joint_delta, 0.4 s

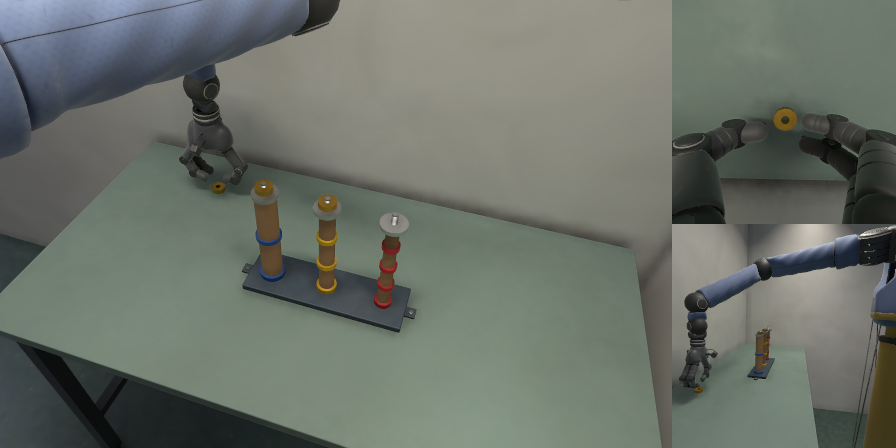R joints 60 79 -91 80 -59 -1 63, 574 -806 42, 2 1 -100, 88 48 2, 37, tips 0 -30 159, 15 29 160, -15 29 160. Torso joints 830. Base. Camera -330 -358 859, 51 -49 -71, -68 -74 2

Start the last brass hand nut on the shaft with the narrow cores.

R483487496483520503492501t500500500i500500500m500500500 B500500500
